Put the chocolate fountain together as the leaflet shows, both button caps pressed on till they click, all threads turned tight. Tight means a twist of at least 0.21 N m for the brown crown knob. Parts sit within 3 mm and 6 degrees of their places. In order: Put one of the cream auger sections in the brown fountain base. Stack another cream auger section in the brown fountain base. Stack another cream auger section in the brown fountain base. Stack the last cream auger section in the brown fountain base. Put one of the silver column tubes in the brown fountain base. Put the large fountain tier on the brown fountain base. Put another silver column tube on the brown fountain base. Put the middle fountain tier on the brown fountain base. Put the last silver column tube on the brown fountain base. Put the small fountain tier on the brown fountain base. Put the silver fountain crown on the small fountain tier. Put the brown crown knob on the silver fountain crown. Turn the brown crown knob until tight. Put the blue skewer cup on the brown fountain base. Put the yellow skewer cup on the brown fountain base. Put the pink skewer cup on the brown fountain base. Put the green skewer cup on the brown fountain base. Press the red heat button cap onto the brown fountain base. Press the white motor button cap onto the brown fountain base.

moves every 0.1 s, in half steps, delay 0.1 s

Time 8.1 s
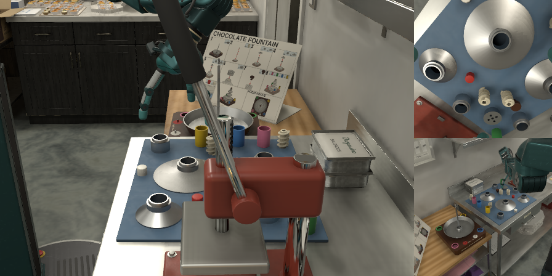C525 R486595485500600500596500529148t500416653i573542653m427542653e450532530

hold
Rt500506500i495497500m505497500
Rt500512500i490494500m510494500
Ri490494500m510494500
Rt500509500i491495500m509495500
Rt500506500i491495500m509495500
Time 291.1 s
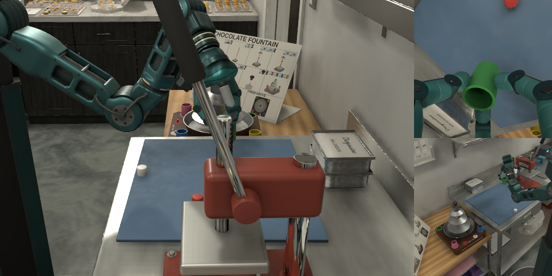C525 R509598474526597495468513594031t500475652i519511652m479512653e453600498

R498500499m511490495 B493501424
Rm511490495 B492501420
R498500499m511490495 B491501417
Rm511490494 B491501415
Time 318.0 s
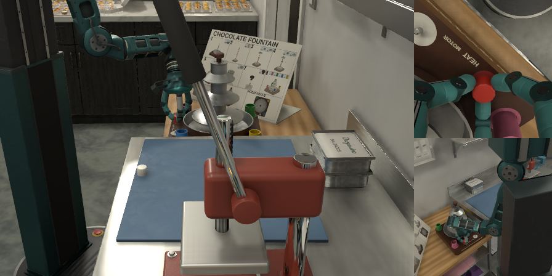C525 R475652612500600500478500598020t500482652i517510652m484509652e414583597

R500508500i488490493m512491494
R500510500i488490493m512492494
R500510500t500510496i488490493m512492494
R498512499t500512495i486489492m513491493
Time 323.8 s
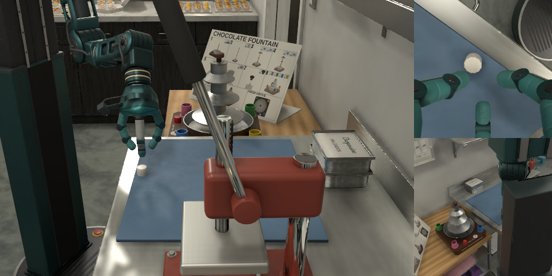C525 R460625499500600501488499599036t500474653i523513653m477513653e418580567

R498496493498500499500
hold
hold
hold
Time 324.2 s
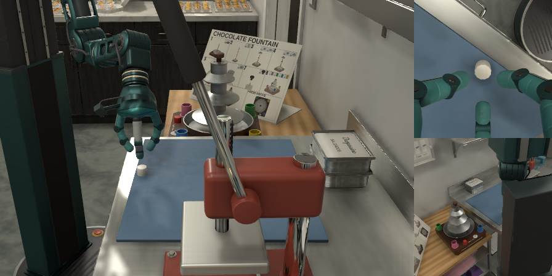C525 R459624497500600500488500599036t500474653i523513653m477513653e418579566

hold
R503500500
hold
hold
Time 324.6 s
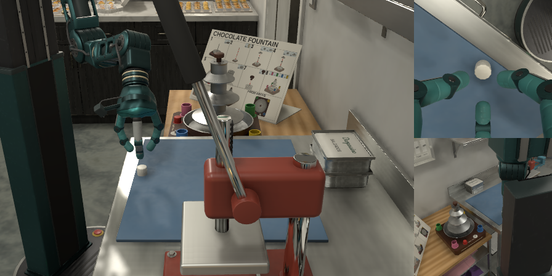C525 R459625497500600500488500599036t500474653i523513653m477513653e418579566

R502500501
hold
hold
R500514500
R499526502
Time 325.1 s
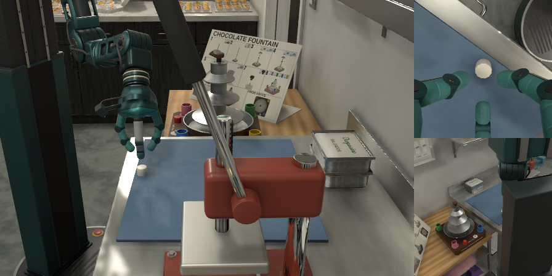C525 R460625497501600500488500599036t500474653i523513653m477513653e418579566

R499536502
R498538499
R498540499
R500538500
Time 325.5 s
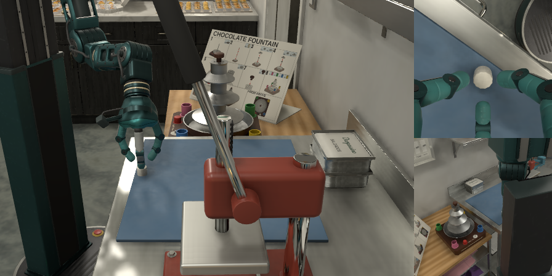C525 R460632497500600500488500599036t500474653i523513653m477513653e417580567

R500530500
R500520500
hold
hold
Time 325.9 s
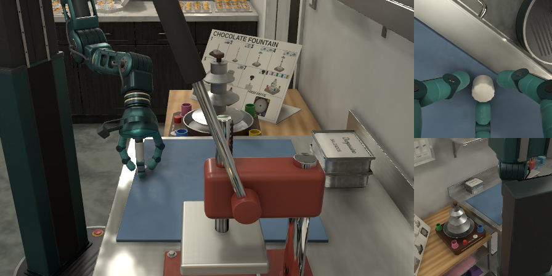C525 R460638497500600500488500599036t500474653i523513653m477513653e417580567

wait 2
Rt500503500i497498500m503498500
Rt500505500i495497500m505497500
Rt500505500
Rt500505500i495497500m505497500
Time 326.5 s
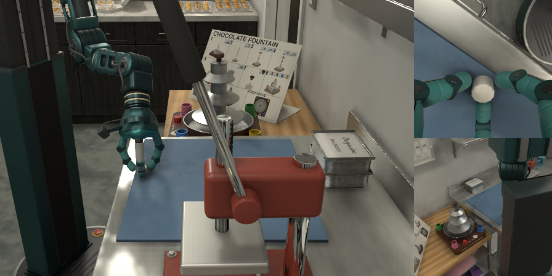C525 R460638497500600500488500599029t500477653i520512653m480511653e417580567

Rt500505500i495497500m505497500
Rt500505500i495497500m505497500
Rt500501499i498499499m502499499
Rt500504498i494497497m506496497
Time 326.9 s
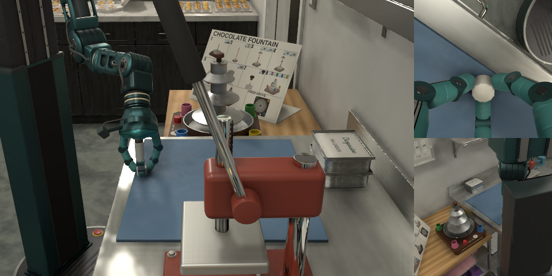C525 R460638497501600500488500599022t500481653i517510653m483510654e417580567

Rt500507496i490494494m510494494
Rt500509496i488493494m512493493
R500498500i489494494
R500486503
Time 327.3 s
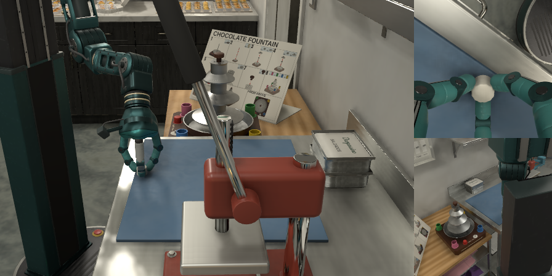C525 R460638497500600500488500599020t500482652i516509652m484509652e417580567

R501474508
R504474530499498502500
R507482556500494503500
R512490584502488501500
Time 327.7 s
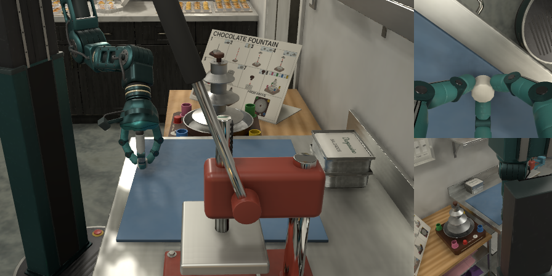C525 R460634501500600499487501599020t500482652i516509652m484509652e416580569

R515492602500480500500
R516496611500476500500
R516500611502474501500
R516504611503472500500
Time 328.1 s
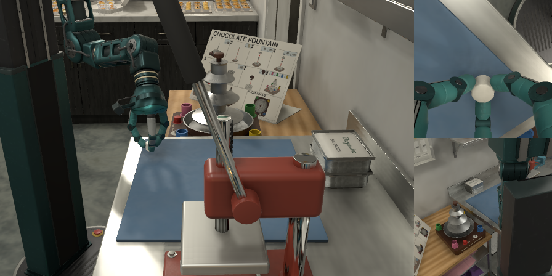C525 R464632525499600499471501596020t500482652i516509652m484509652e408584583

R517506609503470500500
R518508611503468500500
R518510611503468500500
R518514611501468498500
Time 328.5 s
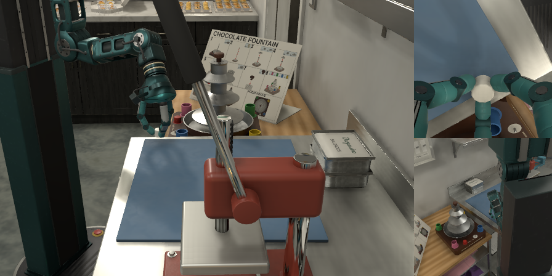C525 R467633546499600499453500588020t500482652i516509652m484509652e401584589

R518516611501468498500
R518520611501468498500
R520522609501470498500
R519528606504474498500
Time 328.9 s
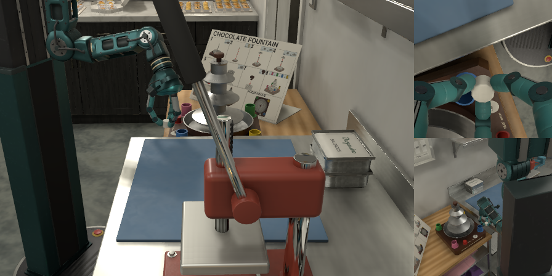C525 R470637568500600499434501575020t500482652i516509652m484509652e394584590

R519532601504478498500
R516532580503486500500
R511530554
R506532526
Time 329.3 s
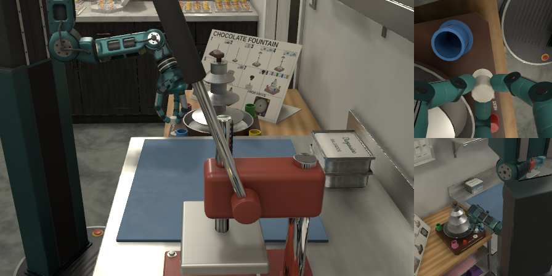C525 R474643587500600499425501566020t500482652i516509652m484509652e394584589

R502534510501500498500
R502522501
R500508500
hold
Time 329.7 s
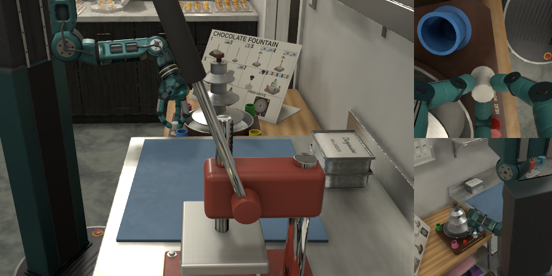C525 R474648589501600500425501566020t500482652i516509652m484509652e396584589

Rt500509496i490493495m510493495
hold
R498506499i490493495m510493495
R498514499i490493495m510493494
R500518500i490493495m511492494
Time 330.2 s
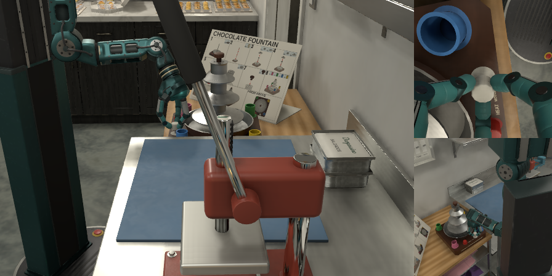C525 R474650589501600500425501566020t500482652i516509652m484509652e396584589

R500514500i490493495m511492494
R500508500i490493495m510493495
R500504500i490493495m510493495
Ri490493495m510492495
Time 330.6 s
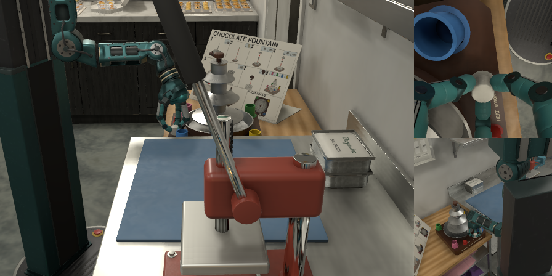C525 R474651589501600500425501566020t500482652i516509652m484509652e396584589

Ri490493495m510492495
Rt500510495i488492493m513491493
R500504500t500514493i483489490m518488489
R500508500t500515493i482489490m518488489
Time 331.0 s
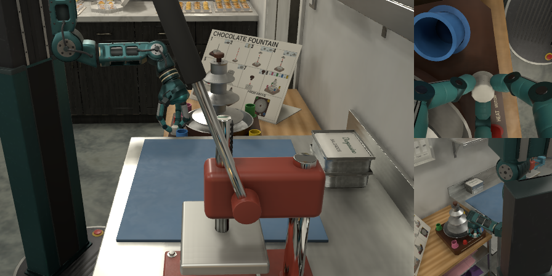C525 R474652589501600500425501566019t500482652i516509652m484509652e396584589

R500508500i483489489m518488488
R500510500i483489489m518488489
R500514500i483489489m518488489
R500516500500500500500i483489490m518488490
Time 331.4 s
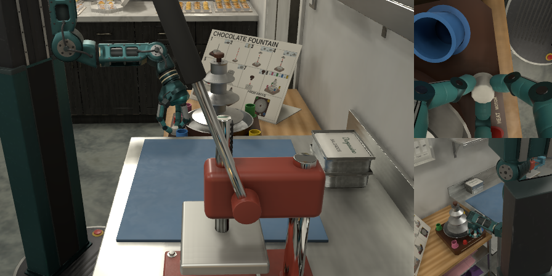C525 R474653589501600500425501566019t500482652i515509651m485509652e396584589

Ri483489490m518488489
Ri483489490m518488489
Ri483489490m518488489
Ri483489491m517488490
Ri483489490m517488490
R498506499i483489490m517488490
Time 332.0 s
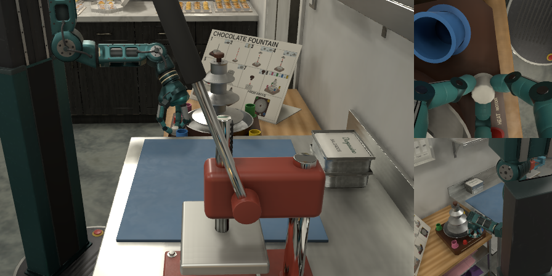C525 R474653589502600500425502566019t500482652i516509651m485509652e396584589

R498498499i483489490m517488490
R498494499i483489490m518488490
R500490500i483489491m517488490
R500490500i483489491m518488490
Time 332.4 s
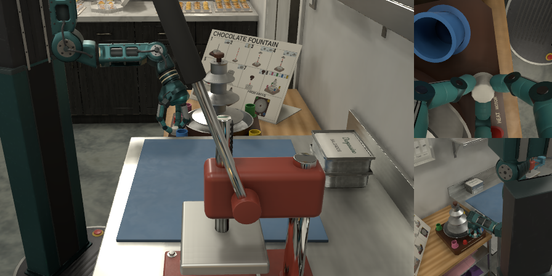C525 R474652589501600500425501566019t500482652i515509652m485509652e396585589

Ri483489490m518488489
Ri483489489m518488489
Ri483489489m518488489
Rt500511494i487491492m514491492
R500496500t500504499i495497498m505497498
R500498500t500499500i501500500m499500500
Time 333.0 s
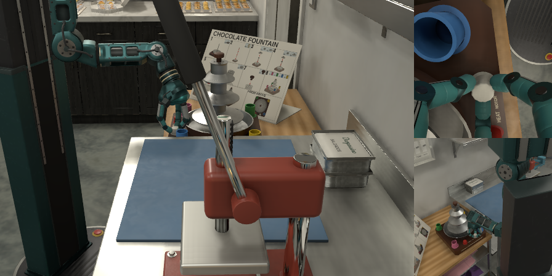C525 R474652589501600500425501566019t500482652i515509652m485509652e396584589

Rt500498500m499501500
R500500500i501501499m499501499
Rt500498499i501501499m498501499
Rt500497500i503501500m497502500
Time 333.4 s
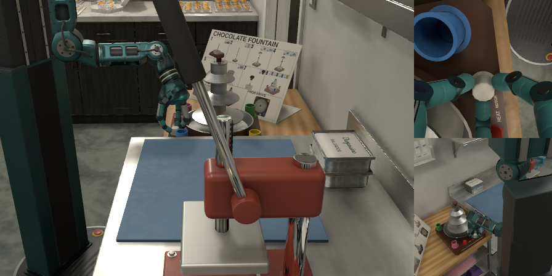C525 R474652589501600500425501566024t500480652i517510652m483510652e396584589

Rt500498500i502501500m498501500
R497498500t500497500i503502500m497502500
R497484500t500492500i507504500m493504500
R497468500t500489500i510506500m490506500
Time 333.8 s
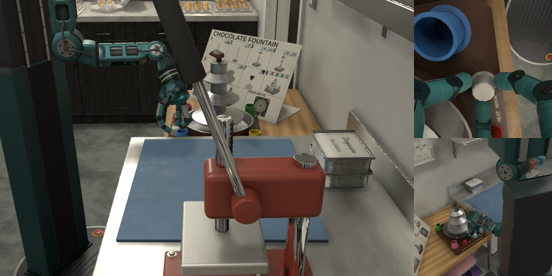C525 R474652589501600500425501566030t500477652i520512652m480512652e396584589

R497456500
R492452501t500495500
R472452502499502504500
R451452505498504509500
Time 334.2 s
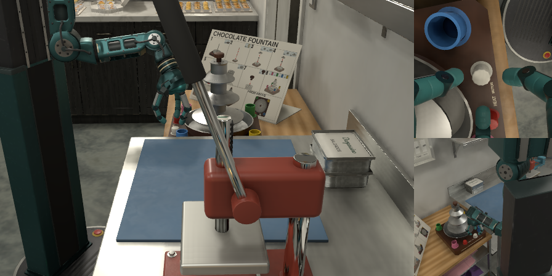C525 R473642589501600500425501566051t500467652i529517652m471517652e394584588

R437452506498504511500
R434454506499502510500
R447462507499500510500
R464472506
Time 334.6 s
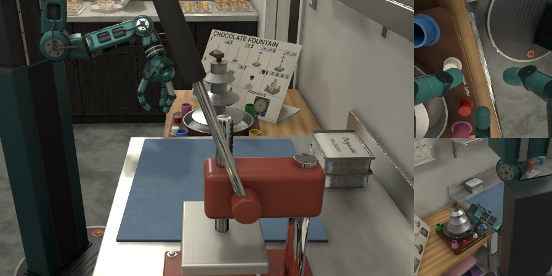C525 R460632591495600499426497567051t500466652i530517652m470517652e388584586

R483486501
R494496500500500503500
hold
hold
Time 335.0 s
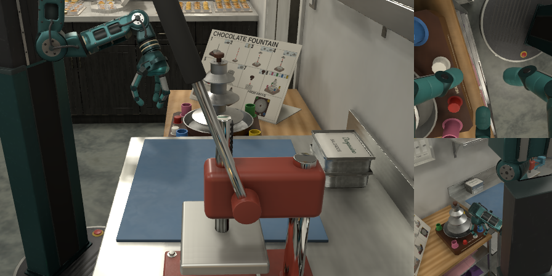C525 R456630591492600499426495567051t500466652i530517652m470517652e385583585

hold
hold
hold
hold
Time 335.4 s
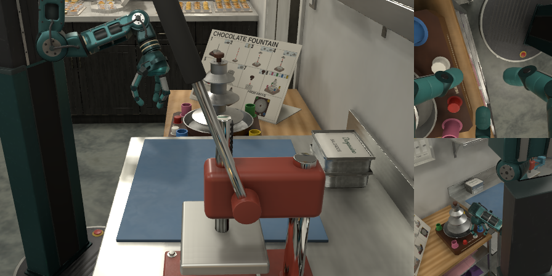C525 R456630591492600499426495567051t500466652i530517652m470517652e386583585

hold
hold
hold
hold
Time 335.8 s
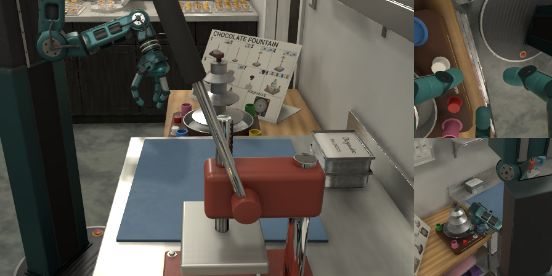C525 R456630591492600499426495567051t500466652i530517652m470517652e386583585

done
